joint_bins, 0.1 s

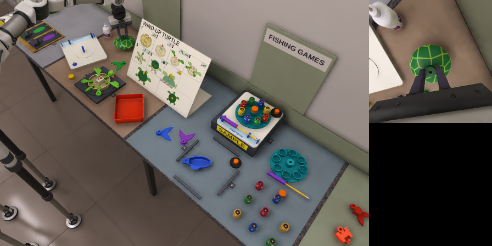R joints -35 96 112 52 72 77 -84, 903 133 76, 0 1 -100, 94 -33 0, 27. Torso joints 672. Base. Camera 263 -1035 1036, 41 42 -81, 73 -68 1

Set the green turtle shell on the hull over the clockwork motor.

118 136 126 156 128 125 113 49 128 128 128 128
